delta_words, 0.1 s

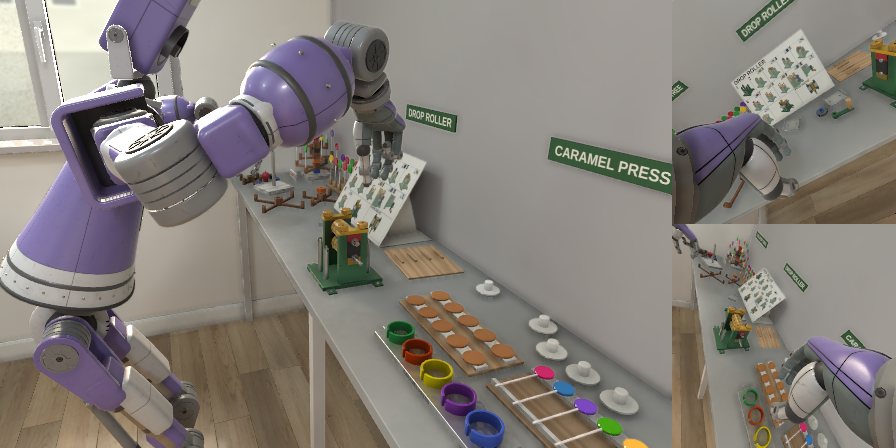R 64 199 772, 0 100 0, 49 0 87, 35, tips 15 22 124, 23 71 125, 6 72 125, -10 40 66. L -287 376 1486, 0 100 0, -91 0 -42, 34, tips 15 -22 124, 24 -71 125, 6 -71 125, -10 -40 66. Base. Camera 592, 0 35 94, 100 -1 0

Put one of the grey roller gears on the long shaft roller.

R away 1 tipaway 0 close 1t500500500i500500500m500501500r500500500 L away 1 tipaway 0 open 1t500500500i500500500m500500500r500500500 B501510500
